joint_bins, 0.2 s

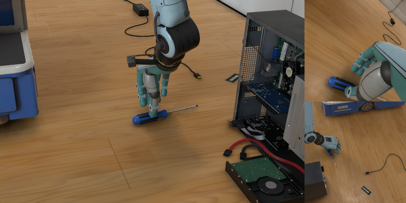R joints -68 100 12 52 52 46 -159, 360 553 37, 0 0 -100, -100 0 0, 38, tips 17 27 149, 25 82 149, 4 83 149, -15 83 145, -33 85 130. Camera 1283 237 573, -83 29 -47, 32 95 3

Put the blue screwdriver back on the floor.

128 128 128 128 128 128 128 82 129 129 127 128 128 128 128 128 128 128 128 128 128 128 128
